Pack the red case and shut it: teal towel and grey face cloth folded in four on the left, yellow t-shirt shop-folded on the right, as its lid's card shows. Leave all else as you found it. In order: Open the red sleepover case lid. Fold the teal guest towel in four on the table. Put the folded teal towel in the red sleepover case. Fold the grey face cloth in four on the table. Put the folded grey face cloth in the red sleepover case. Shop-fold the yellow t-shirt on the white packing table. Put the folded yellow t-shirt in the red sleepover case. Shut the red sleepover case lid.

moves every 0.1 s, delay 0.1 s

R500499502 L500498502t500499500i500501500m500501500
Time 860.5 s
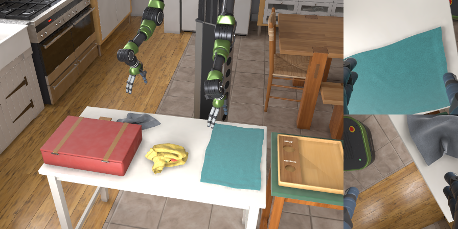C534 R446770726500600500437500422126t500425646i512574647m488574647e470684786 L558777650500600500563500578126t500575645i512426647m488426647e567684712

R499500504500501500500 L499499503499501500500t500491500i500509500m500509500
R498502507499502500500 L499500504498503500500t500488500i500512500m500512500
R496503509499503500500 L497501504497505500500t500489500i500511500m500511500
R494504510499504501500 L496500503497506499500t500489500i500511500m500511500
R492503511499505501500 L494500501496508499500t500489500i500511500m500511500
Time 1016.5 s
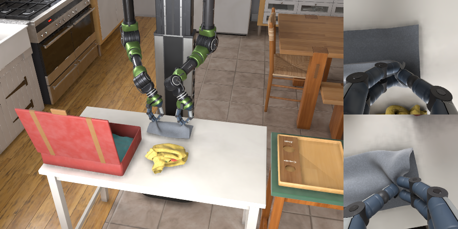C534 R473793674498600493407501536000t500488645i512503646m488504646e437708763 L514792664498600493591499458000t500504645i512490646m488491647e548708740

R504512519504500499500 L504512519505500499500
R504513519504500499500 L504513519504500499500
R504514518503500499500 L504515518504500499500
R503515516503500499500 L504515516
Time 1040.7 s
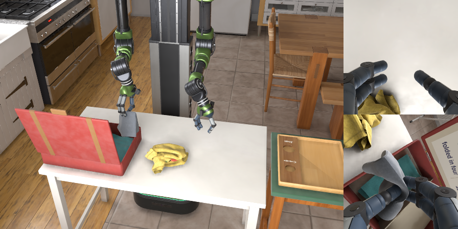C534 R439753628488584447442451435001t500492642i512511646m488510645e432708732 L539784637500600500579500439040t500529645i512472646m488472646e543706730

R481501485499491507500
R476502480499489508500
R473502476499488509500
R472503474500487510500
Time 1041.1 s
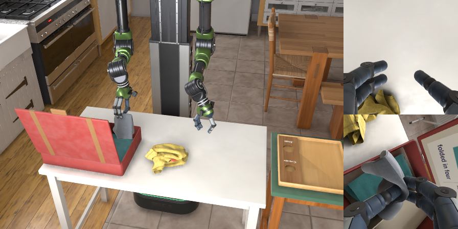C534 R434754623487583445452447431001t500493642i512511646m488510645e431708728 L539784637500600500579500439040t500529645i512472646m488472646e543706730

R472504472501487510500
R473505470501488509500
R474506468501489508500
R477507467501490506500
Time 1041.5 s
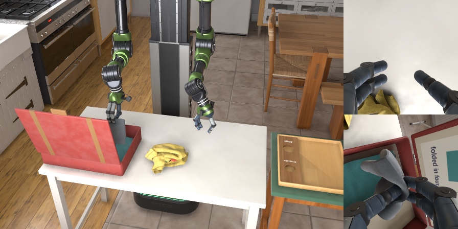C534 R425755614487582444467443425001t500493642i512511646m488510645e431707720 L539784637500600500579500439040t500529645i512472646m488472646e543706730

R480509466502491505500
R482511466503493504500
R484514466503494503500
R486518467503495503500
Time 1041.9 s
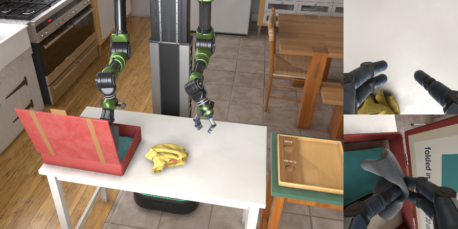C534 R419758604487582445476443421000t500493642i512511646m488510645e429704709 L539784637500600500579500439040t500529645i512472646m488472646e543705730

R488522470503496502500
R492526477
R495527484502499501500
R497524492502499501500
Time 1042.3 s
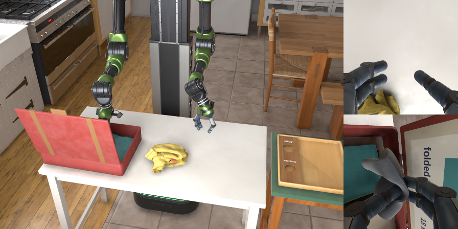C534 R416765595488584447480445419000t500493642i512511646m488510645e428700697 L539784637500600500579500439040t500529645i512472646m488472646e543705730

R499518496
R500512499
R500506500
hold
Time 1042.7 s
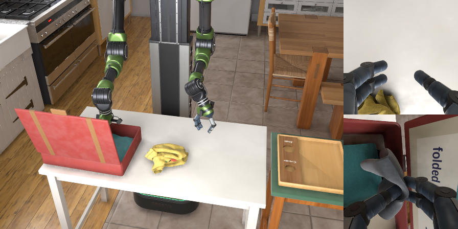C534 R415772593488585448481447418000t500493642i512511646m488510645e427697692 L539784637500600500579500439040t500529645i512472646m488472646e543705730

hold
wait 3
R500501501500500499500
R500504501
R500508502501500499500
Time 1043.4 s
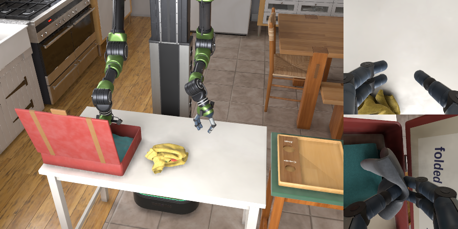C534 R415772593488585448481447418000t500493642i512511646m488510645e427697692 L539784637500600500579500439040t500529645i512472646m488472646e543705730

R501512504
R502514509
R503515514
R504513520
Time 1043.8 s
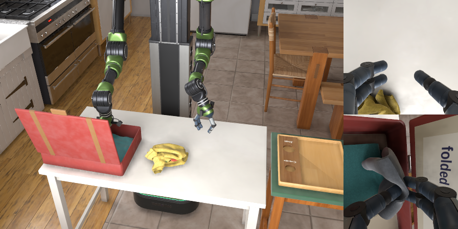C534 R415776594488585449480448417000t500493642i512511646m488510645e427697692 L539784637500600500579500439040t500529645i512472646m488472646e543705730

R505511523
R506509525
R506509525
R506510525
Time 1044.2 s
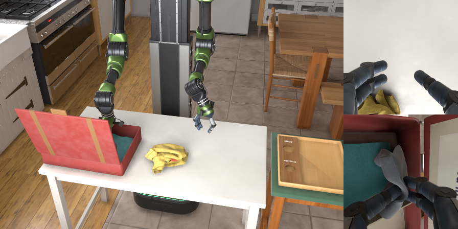C534 R417779600488585449480448417000t500493642i512511646m488510645e428700697 L539784637500600500579500439040t500529645i512472646m488472646e543705730

R505511524
R505512524
R505513523
R505513523
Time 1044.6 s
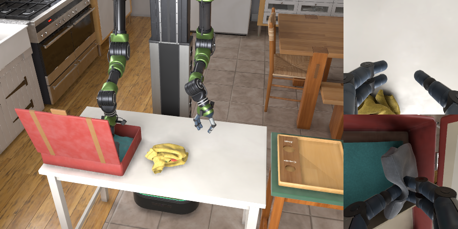C534 R418782607488585449480448417000t500493642i512511646m488510645e429702704 L539784637500600500579500439040t500529645i512472646m488472646e543705730

R505513523
R505513523
R505513524
R506513524
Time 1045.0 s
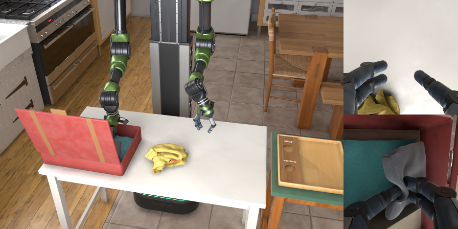C534 R420786613488585449480448417000t500493642i512511646m488510645e429704710 L539784637500600500579500439040t500529645i512472646m488472646e543705730

R506513524
R506512523
R505512524
R505511521
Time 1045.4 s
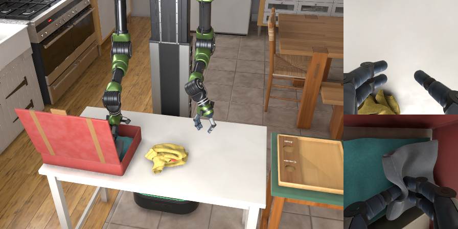C534 R421791620488585449480448417000t500493642i512511646m488510645e430706716 L539784637500600500579500439040t500529645i512472646m488472646e543705730

R504510519
R503507514
R502505512
R501503508
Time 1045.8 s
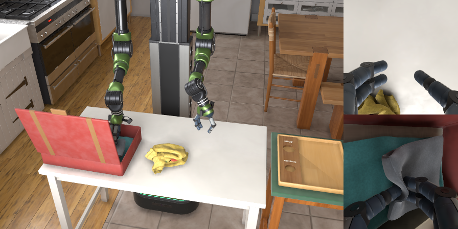C534 R423794626488585449480447417001t500493642i512511646m488510645e431707721 L539784637500600500579500439040t500529645i512472646m488472646e543706730

hold
hold
hold
hold
